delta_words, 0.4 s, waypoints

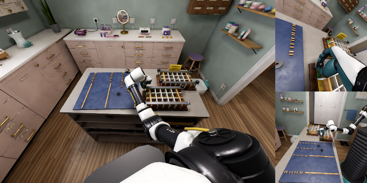R 52 574 576, 1 100 3, 55 -3 84, 20, tips 10 29 123, 23 61 124, 7 67 125, -10 42 56, -22 42 51. Base. Head -26 48. Camera 674, 0 75 67, 100 0 0

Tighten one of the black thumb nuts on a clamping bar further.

R right 2 cw 1 open 5t500496500i500503500m501503500r500499500l500500500 B500500500
